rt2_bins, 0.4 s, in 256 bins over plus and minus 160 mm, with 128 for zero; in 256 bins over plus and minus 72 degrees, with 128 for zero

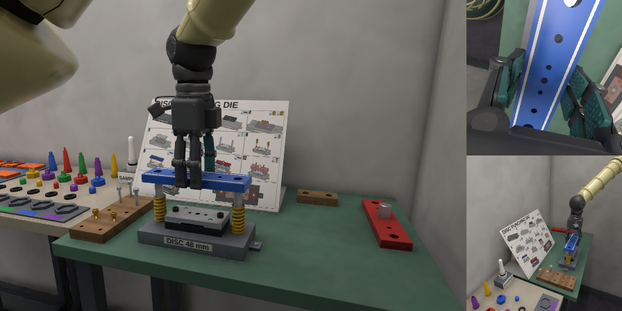R 551 -311 940, 0 0 -100, 98 -21 0, 56. Base. Camera 21 -428 1114, 97 8 -24, 8 -100 0

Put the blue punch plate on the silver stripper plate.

0 128 128 121 128 128 128 150 128 128 128
